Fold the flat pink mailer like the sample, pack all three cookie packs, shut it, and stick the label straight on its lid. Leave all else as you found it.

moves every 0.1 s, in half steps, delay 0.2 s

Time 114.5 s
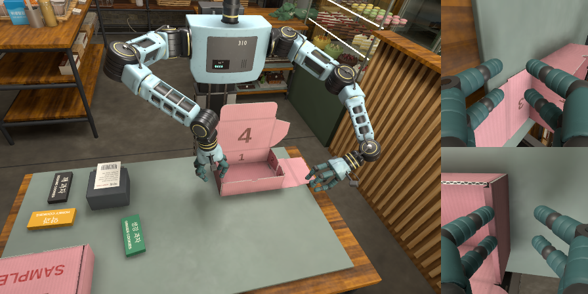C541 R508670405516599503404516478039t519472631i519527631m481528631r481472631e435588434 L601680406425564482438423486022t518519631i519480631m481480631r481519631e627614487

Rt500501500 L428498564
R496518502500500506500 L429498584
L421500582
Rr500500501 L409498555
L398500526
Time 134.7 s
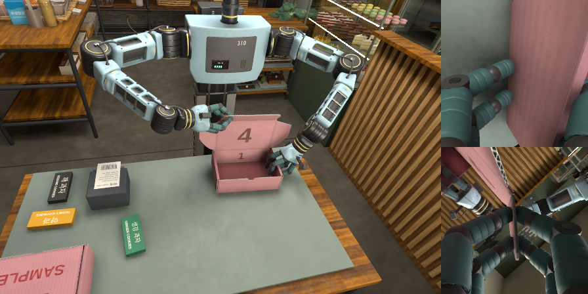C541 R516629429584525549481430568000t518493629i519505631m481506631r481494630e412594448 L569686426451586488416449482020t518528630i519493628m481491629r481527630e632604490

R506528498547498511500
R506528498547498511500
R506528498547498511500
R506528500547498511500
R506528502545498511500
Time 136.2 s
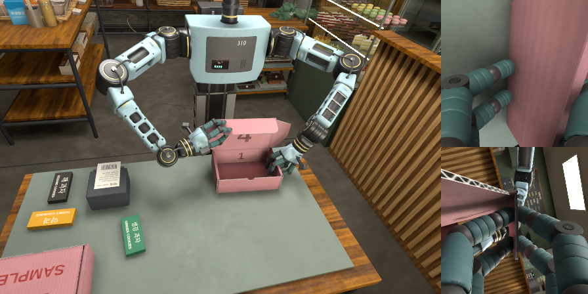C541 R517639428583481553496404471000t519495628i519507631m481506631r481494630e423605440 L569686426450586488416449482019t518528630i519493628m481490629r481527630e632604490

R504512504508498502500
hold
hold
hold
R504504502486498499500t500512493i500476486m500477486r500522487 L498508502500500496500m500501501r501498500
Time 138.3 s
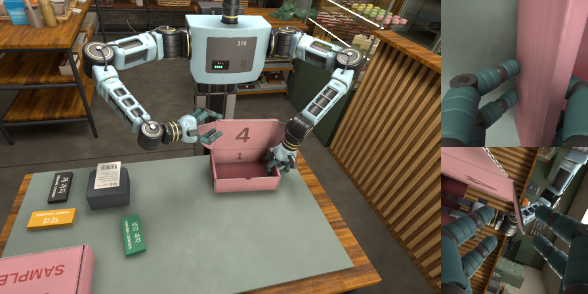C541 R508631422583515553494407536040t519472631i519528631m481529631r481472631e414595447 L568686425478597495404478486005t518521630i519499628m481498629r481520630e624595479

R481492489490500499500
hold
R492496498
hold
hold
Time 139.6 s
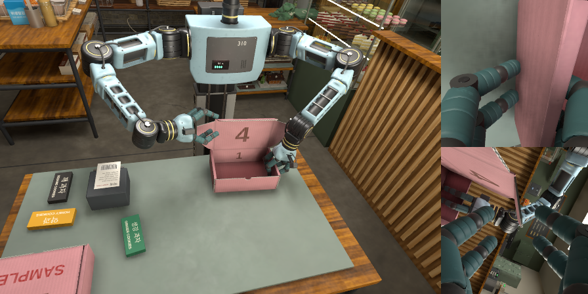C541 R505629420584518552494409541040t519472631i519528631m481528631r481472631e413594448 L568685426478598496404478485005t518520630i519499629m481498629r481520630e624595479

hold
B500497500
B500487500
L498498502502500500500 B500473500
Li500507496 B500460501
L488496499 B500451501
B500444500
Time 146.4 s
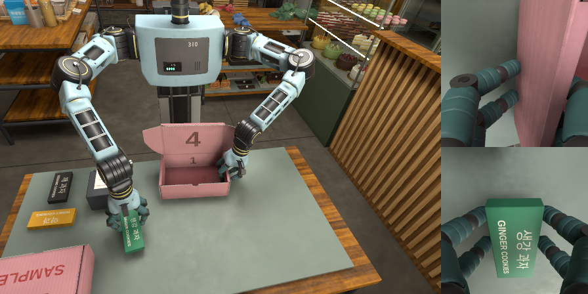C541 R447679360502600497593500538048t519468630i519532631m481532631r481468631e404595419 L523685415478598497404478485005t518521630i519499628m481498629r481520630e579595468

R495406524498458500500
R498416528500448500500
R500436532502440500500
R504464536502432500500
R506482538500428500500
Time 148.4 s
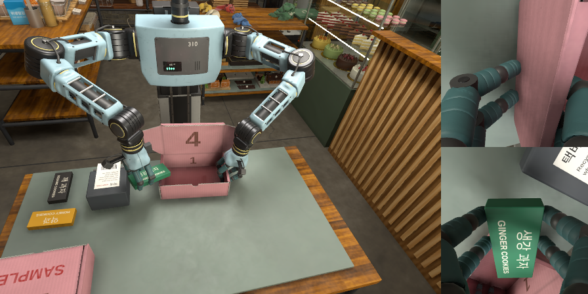C541 R451661388502600502432500573048t519468630i519532631m481532631r481468631e387584425 L523685415478598497404478485005t518521630i519499628m481498629r481520630e579595468

R552502537500428500500 Lt500496499i500507496r500491497
R580504537502430500500
R604506536502432498500
R618512537502434498500
R620518535500440498500
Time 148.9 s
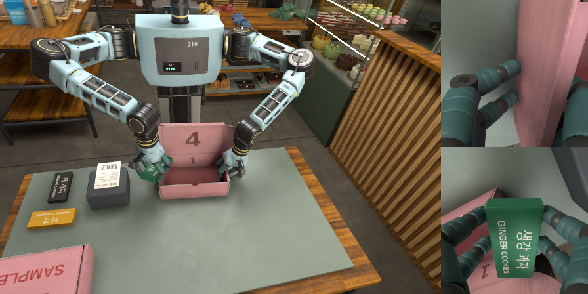C541 R461662395500600503404499528048t519468630i519532631m481532631r481468631e392584423 L523685415478598497404478485005t518521630i519500628m481498629r481520630e579595468

R604534530500450498500e601524486
R585552525498462498500
R555576517498476498500
R533590512
R515586511
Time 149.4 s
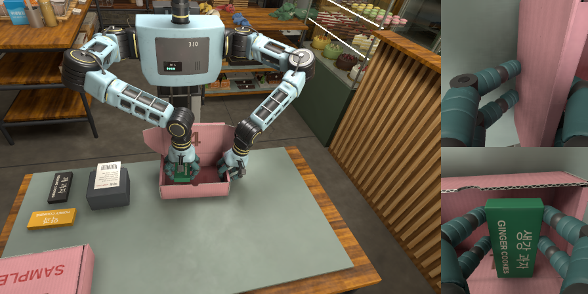C541 R484669401499600504401499489048t519468630i519532631m481532631r481468631e413589419 L523685415478597497404478485005t518521630i519500628m481498629r481520630e579595468

R505572510
R499548510
R498528508
R498514506
R498508504
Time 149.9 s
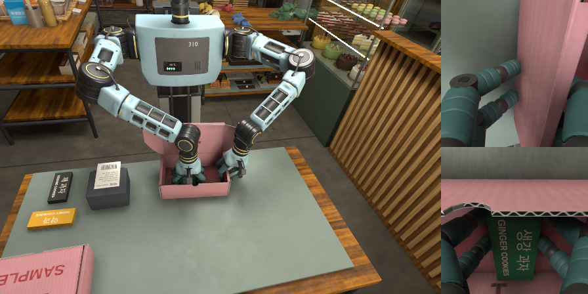C541 R487684403499600504401500486048t519468631i519532631m481532631r481468631e420597419 L523685415478598497404478485005t518521630i519500628m481498629r481520630e579595468

hold
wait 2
Rt500505500i500492499m500491499r500508499
R496500502t500499500i500501500m500499500r500499500
R496496502t500498500i500502500m500502500r500498500
R496490502t500496500i500504500m500504500r500496500
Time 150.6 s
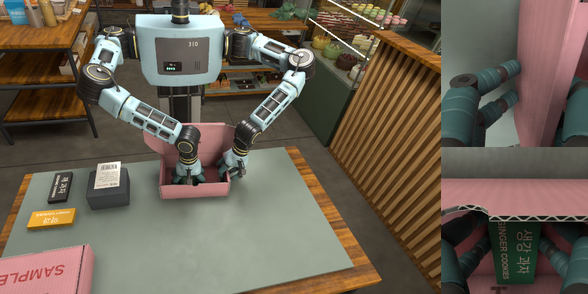C541 R487686404499600504401500486048t519468631i519533631m481532631r481468631e420599419 L523685415478597497404478485005t518521630i519500628m481498629r481520630e579595468

R496468500t500490500i500510500m500510500r500490500
R494444498t500487500i500513500m500514500r500486500
R486418493t500491500i500509500m500510500r500490500
R473402486m500505500r500495500
R451406479500498500500
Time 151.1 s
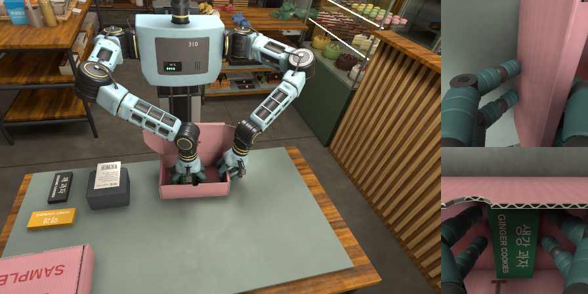C541 R487682403500600503401500486068t519458631i519542632m481541631r481459631e418596419 L523685415478597497404478485005t518521630i519500628m481498629r481520630e579595468

R429422474
R404448469502496502500e419466511
R384468465
R372482467502496502500
R366488468
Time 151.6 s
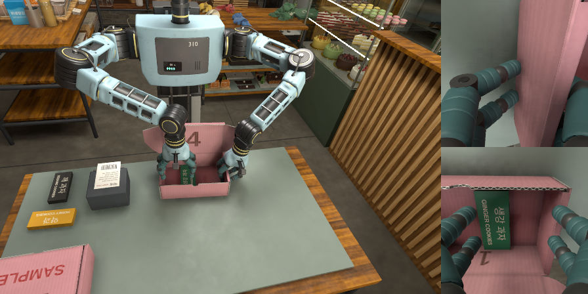C541 R476664399500600503401500485076t519454631i519546631m481546631r481454631e406587419 L523685415478597497404478485005t518521630i519500628m481498629r481520630e579595468

R363494476500496500500
R363496480
R363498486500496502500
R360498488500496502500
R360498488e419506558
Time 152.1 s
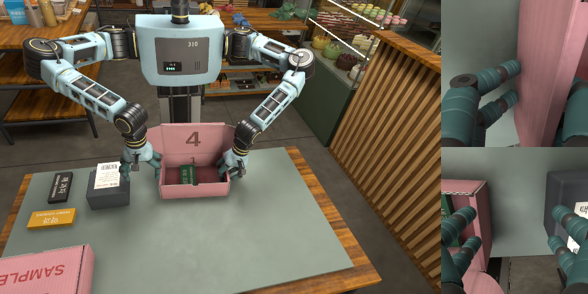C541 R449661392500600503402501482076t519454631i519546631m481546631r481454631e383586426 L523685415478597497404478485005t518521630i519500628m481498629r481520630e579595468

R360498488500496502500
R362498488
R362498490500496502500
R362498490502496502500
R362500490500496502500
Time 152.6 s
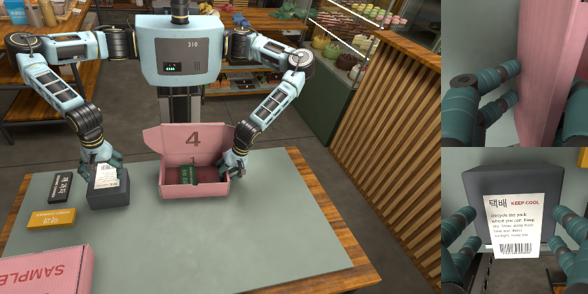C541 R419661389500600503402501479076t519454631i519546631m481546631r481454631e365588439 L523685415478597497404478485005t518521630i519500628m481498629r481520630e579595468

R368506489500496502500
R380516489500496502500
R400536492
R424558496500498502500
R450578497500498502500
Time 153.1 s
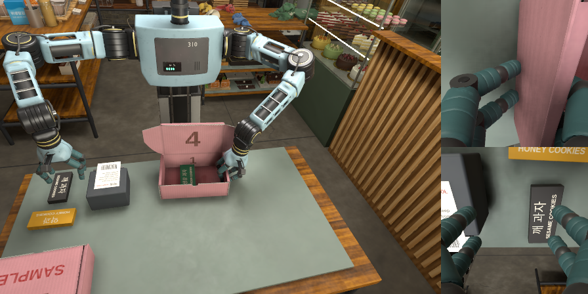C541 R391662387500600503403501477076t519454631i519546631m481546631r481454631e355593451 L523685415478598497404478485005t518521630i519500628m481498629r481520630e579595468

R468586500
R482576501
R490556501
R496530502
hold
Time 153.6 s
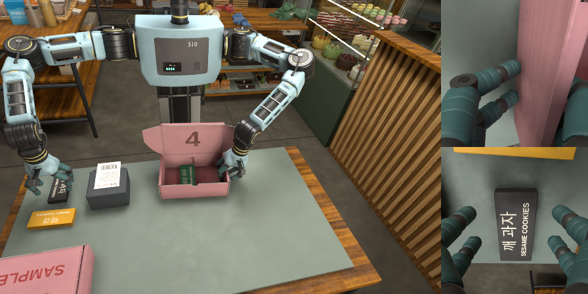C541 R380677386499600504403500475076t519454631i519546631m481546631r481454631e355596452 L523685415478598497404478485005t518521630i519500628m481498629r481520630e579596468

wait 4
R502496502
hold
hold
hold
R502508504t500505500i500496500m500495500r500505500
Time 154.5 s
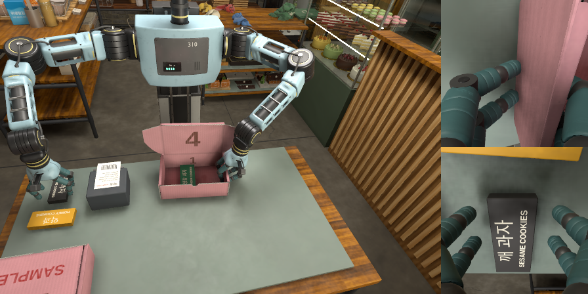C541 R379681386499600504403500475076t519454631i519546631m481546631r481454631e355597451 L523685415478598497404478485005t518521630i519500628m481498629r481520630e579595468

R502518504
R502528506t500505500m500495500r500505500
R502530506t500505500i500496500m500495500r500505500
R502522506t500505500i500496500m500495500r500505500
Rt500505500i500496500m500495500r500505500
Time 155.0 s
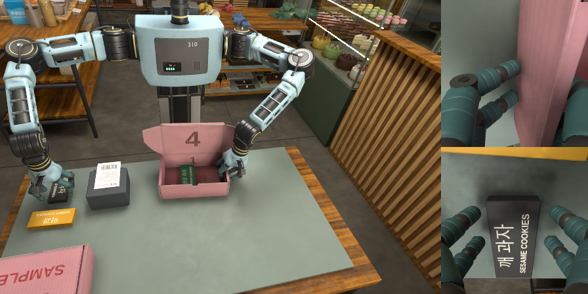C541 R379684386499600504403500475067t519459631i519542631m481542631r481458631e356597450 L523685415478598497404478485005t518521630i519500628m481498629r481520630e579595468

Rt500505500i500496500m500495500r500505500
Rt500505500i500496500m500495500r500505500
Rt500505500i500495500m500495500r500505500
Rt500505500m500495500r500505500
R502492502t500499500i500495500m500500499r500501500
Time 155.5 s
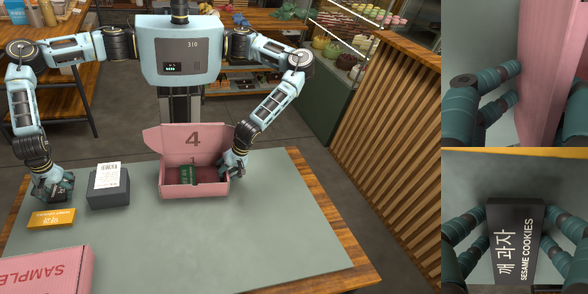C541 R379687386499600504403500475056t519466631i519538631m481535631r481465631e356598450 L523685415478598497404478485005t518521630i519500628m481498629r481520630e579595468

R502482502t500499500m500500499
R500464502t500503500i500498500m500496500r500503500
R500452504t500509499i500493499m500490499r500511498
R502460504t500513498i500486498m500483498r500517497
R502476502t500512497i500483497m500482497r500518496
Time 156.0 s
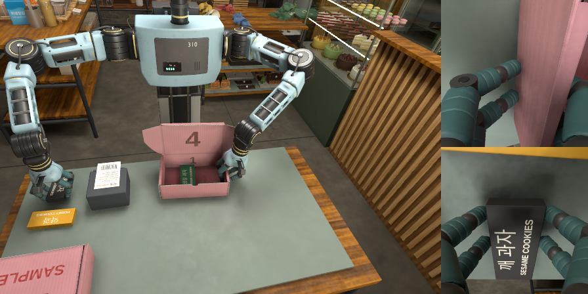C541 R379683386499600503403500475052t519468631i519536632m481535631r481466631e355598450 L523685415478598497404478485005t518521630i519500628m481498629r481520630e579596468

Rm500481497
hold
Rm500482496
Li500506497m500510494
R504484504
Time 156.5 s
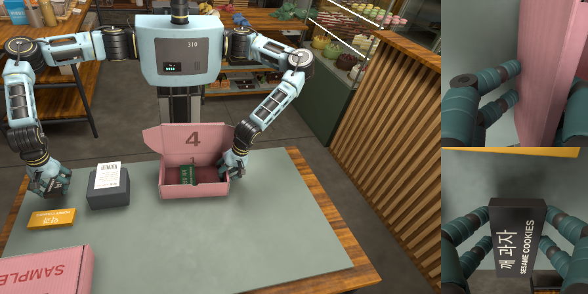C541 R379680386499600504403500475048t519471630i519535631m481533631r481469631e355597452 L523685415478598497404478485005t518521630i519500628m481498629r481520630e579596468

R508464504500502500500
R518436503
R532414504
R552410507500502500500
R574424510
R598448511502504500500e522474467
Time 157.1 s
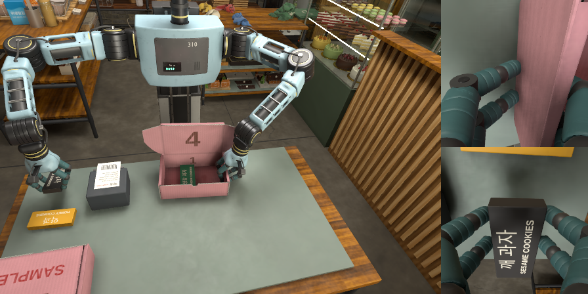C541 R382671386499600503403500476048t519471630i519535631m481533631r481469631e354596453 L523685415478598497404478485005t518521630i519500628m481499629r481520630e579595468

R619474513502504500500e531476454
R631490513e543474440
R637498516500504500500
R639500516500504500500
R639500518
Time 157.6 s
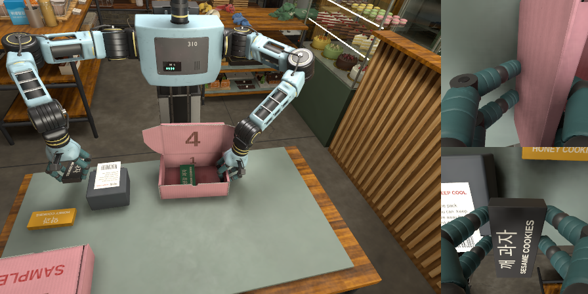C541 R402661388499600504402500478048t519471630i519535631m481533631r481469631e358592447 L523685415478598497404478485005t518521630i519500628m481499629r481520630e579595468

R641500516500504498500
R641500516500504498500
R641500516500504498500
R639502518500504498500e597490441
R639502520
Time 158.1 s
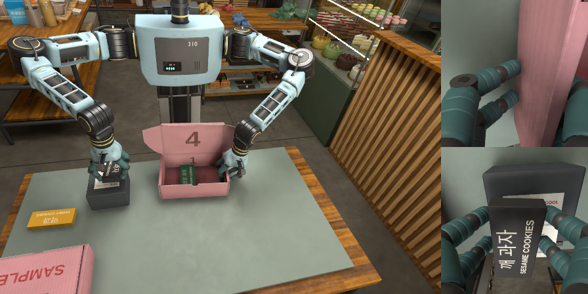C541 R431661391499600504402499481048t519471630i519535631m481533631r481469631e372589433 L523685415478598497404478485005t518521630i519500628m481499629r481520630e579595468

R637504526500504498500
R637506530
R634510536498504498500
R628516537498504498500
R614528536
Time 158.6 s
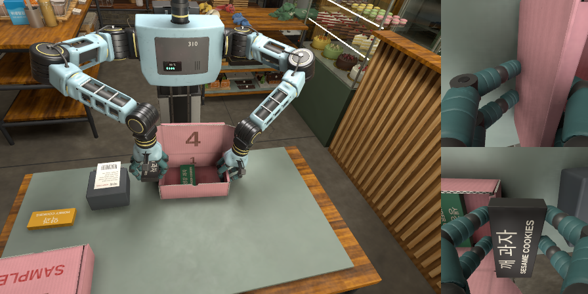C541 R461662395499600504401499484048t519471630i519535631m481533631r481469631e393587422 L523685415478598497404478485005t518521630i519500628m481499629r481520630e579595468

R594546531500502498500
R569568524500502498500e576536494
R543576516
R523572513
R509556511
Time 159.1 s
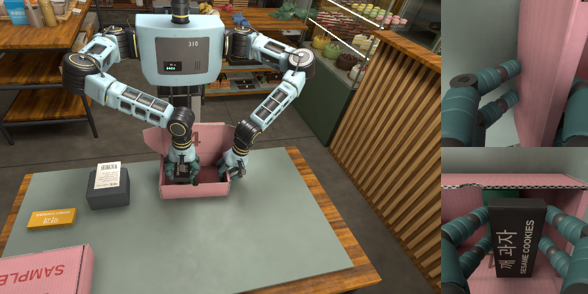C541 R484669402499600504401499486048t519471630i519535631m481533631r481469631e413592418 L523685415478598497404478485005t518521630i519500628m481499629r481520630e579595468

R501538510
R498520506
hold
hold
hold
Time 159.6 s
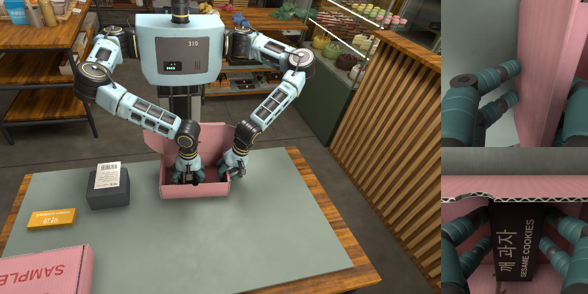C541 R487680404499600504401500486048t519471630i519535631m481533631r481469631e418597419 L523685415478598497404478485005t518521630i519500628m481499629r481520630e579595468

R498502504
hold
Rt500507499i500488498m500487498r500511498
Rt500502500i500496500m500496500r500504500
R498500502t500499500i500501500m500501500r500499500
R498496502t500497500i500503500m500503500r500497500
R498488500t500495500i500505500m500505500r500495500
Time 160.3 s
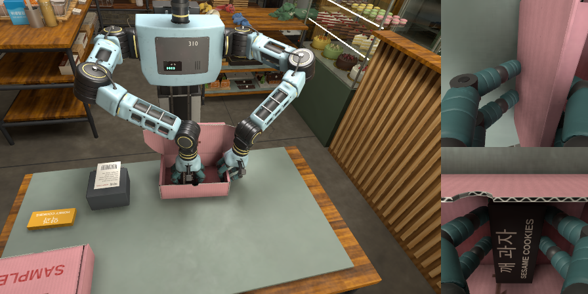C541 R487681404499600505401500486049t519470631i519535632m481534631r481469631e418598419 L523685415478597497404478485005t518521630i519500628m481498629r481520630e579595468

R494464498t500484500i500514499m500514500r500485500 Lm500509495r500490496
R488440495t500486500i500511499m500512500r500487500
R471422488500506500500t500491500i500506500m500507500r500491500
R451416481500514500500
R421430476500524500500i500499500
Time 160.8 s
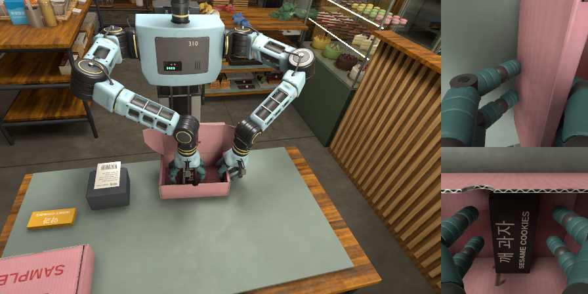C541 R486675403500600504401500486076t519455631i519547631m481546631r481456631e416595418 L523685415478597497404478485005t518521630i519500628m481498629r481520630e579595468

R398450470500532500500
R378470467500540500500
R368482465502546502500e398486526
R364488460502550502500e402488533
R366492456502550502500
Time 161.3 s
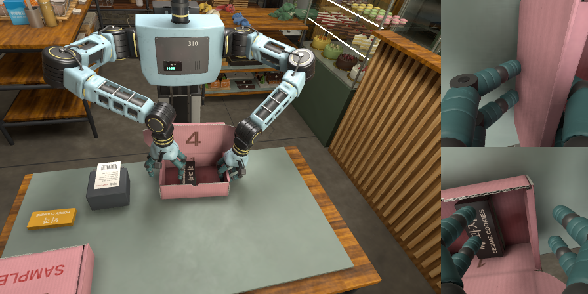C541 R467663397501600503400501507076t519454631i519546631m481547631r481454631e399588420 L523685415478597497404478485005t518521630i519500628m481498629r481520630e579595468

R368494455500550502500
R371496451500550502500
R371498449500550502500
R373498447500550502500
R375498447500548502500
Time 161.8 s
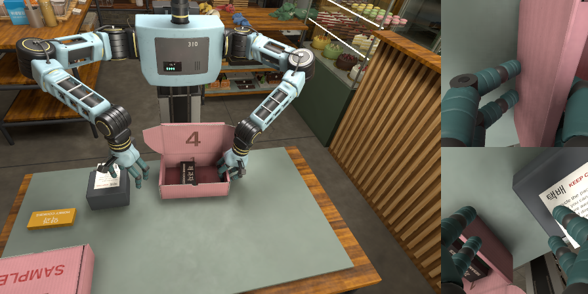C541 R440661387502600503409500543076t519454631i519546631m481547631r481454631e379587428 L523685415478597497404478485005t518521630i519500628m481498629r481520630e579595468

R375498447500548502500
R375498447500548502500
R375498447500550502500e479502519
R375498447498550502500
R377498447498550502500
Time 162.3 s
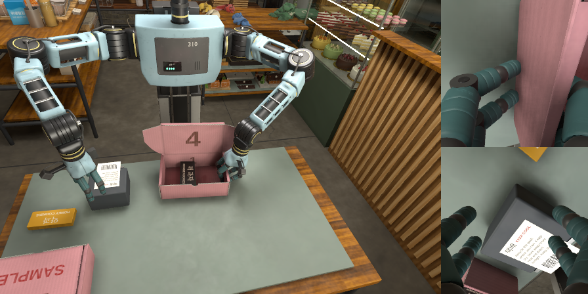C541 R413661375503600503430500572076t519454631i519546631m481547631r481454631e369590435 L523685415478598497404478485005t518521630i519500628m481498629r481520630e579595468

R383502449498548502500
R388512454500546502500
R406532461498542502500
R427554472498536502500
R451578483498530502500
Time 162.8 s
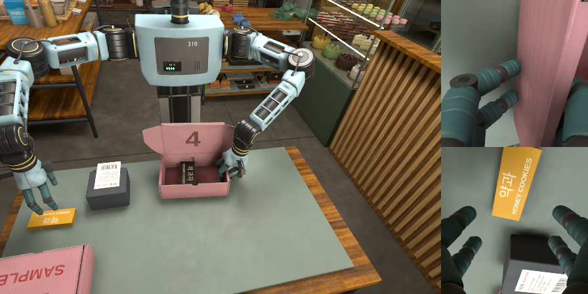C541 R387662364504600502460499592076t519454631i519546631m481547631r481454631e367591437 L523685415478598497404478485005t518521630i519500628m481498629r481520630e579595468

R468590490498526502500
R482580497500518502500
R492558500498512502500
R498532502
R500514502498504500500
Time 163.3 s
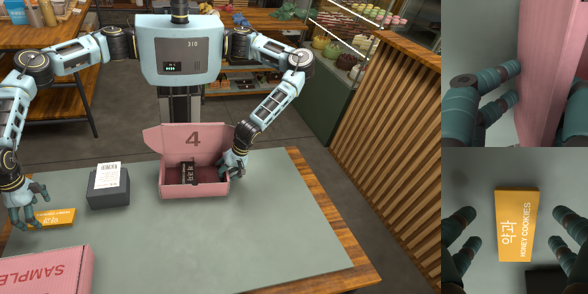C541 R378678361504600502479499598076t519454631i519546631m481547631r481454631e371598433 L523685415478598497404478485005t518521630i519500628m481498629r481520630e579595468

hold
hold
hold
R502506504t500505500i500495500m500494500r500506500
R502518506
R504528508t500505500i500495500m500494500r500506500
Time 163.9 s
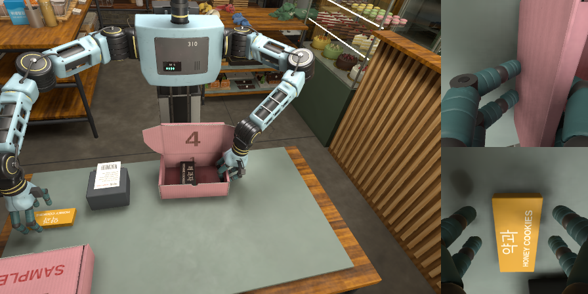C541 R377681360504600501482500598076t519454631i519546631m481547631r481454631e372600433 L523685415478598497404478485005t518521630i519500628m481498629r481520630e579595468

R504530508t500505500i500495500m500494500r500505500
R502522506t500505500i500495500m500494500r500506500
R502510504t500505500i500495500m500495500
Rt500505500i500495500m500495500r500505500
Rt500505500i500495500m500495500r500505500
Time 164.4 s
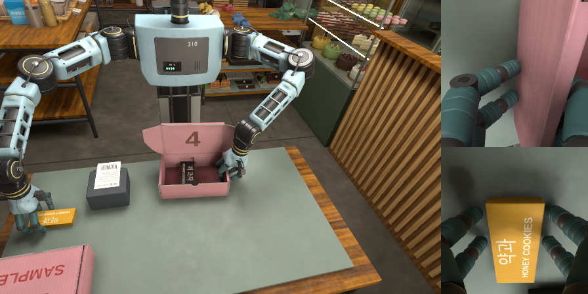C541 R378686361504600501482500598062t519462631i519539631m481538631r481462631e372602432 L523685415478598497404478485005t518521630i519500628m481498629r481520630e579595468

Rt500505500i500495500m500495500r500505500
Rt500505500i500495500m500500501r500500501
R500492502t500502500i500497500m500497500r500503500
R500482504t500506499i500490499m500489499r500510499
R502464504t500510498i500484497m500482497r500517497
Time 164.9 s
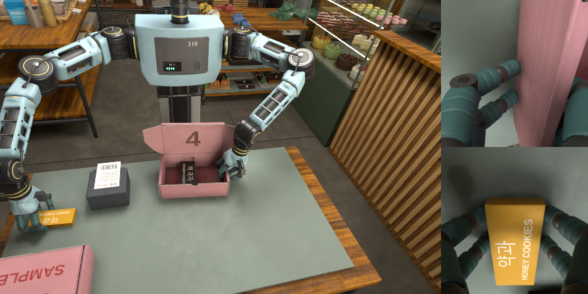C541 R378687361504600501482500598052t519467631i519535631m481535631r481466631e372603432 L523685415478598497404478485005t518521630i519500628m481498629r481520630e579595468

R502452504t500511498i500482497m500482496r500518496
R502458502
hold
hold
hold
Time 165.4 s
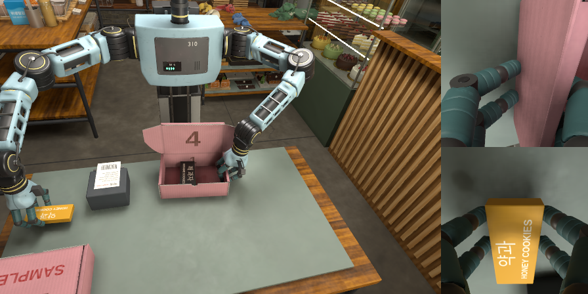C541 R378680361504600500482500598048t519468631i519532631m481532631r481468631e370600434 L523685415478598497404478485005t518521630i519500628m481498629r481520630e579595468

Lr500491497
hold
R504486504500498500500
R508466504500494500500e498480500
R516438507500486500500
R525414511500478500500
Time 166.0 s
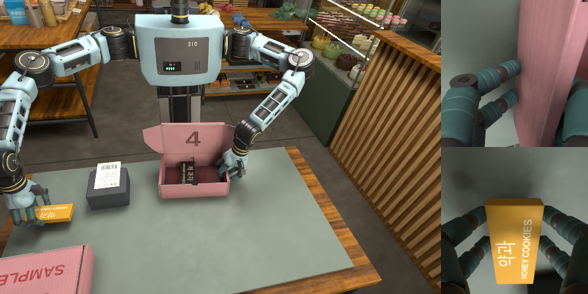C541 R378679361504600501481500598048t519468631i519532631m481532631r481468631e370599434 L523685415478598497404478485005t518521630i519500628m481498629r481520630e579595468

R543410518500470500500
R563422528500464500500
R582446537500460500500
R600470546502458500500
R611488552502456500500
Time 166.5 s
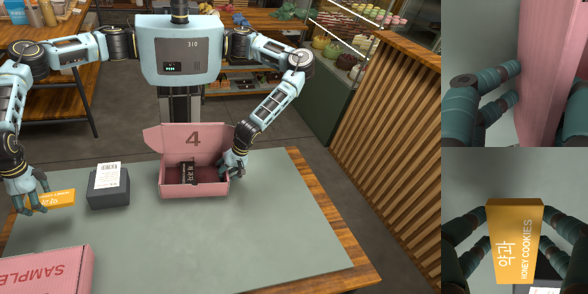C541 R384664363503600501465500594048t519468631i519532631m481532631r481468631e367592437 L523685415478598497404478485005t518521630i519500628m481498629r481520630e579595468

R617496555502454500500
R619500555500452498500e519490483
R621500555500452498500
R621500557500452498500
R621500557502454498500
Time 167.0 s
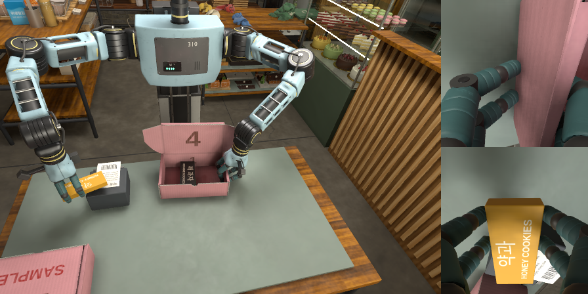C541 R407661373502600502437500578048t519468631i519532631m481532631r481468631e367590437 L523685415478598497404478485005t518521630i519500628m481498629r481520630e579595468

R621500557502454498500
R619502557502454498500
R619502557500452498500e558490463
R621502555500452498500
R621500553500454498500
